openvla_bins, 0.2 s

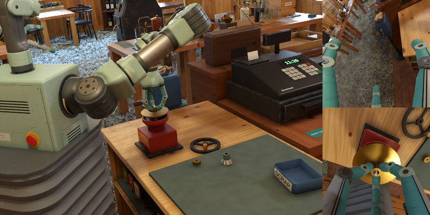R -27 -2 1483, 10 93 36, 31 32 -90, 15, tips 0 -15 146, 14 7 146, -14 8 146. L -483 -245 1543, 60 17 78, 73 29 -62, 142, tips 0 82 147, 71 -41 147, -71 -41 147. Base. Camera 1590, -10 -93 -36

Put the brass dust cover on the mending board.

126 113 122 128 128 128 1 128 128 128 128 128 128 128 128 128 128 128 128 128 128 128 255 128 128 128 128 128 128 128 128 128 128 128 128
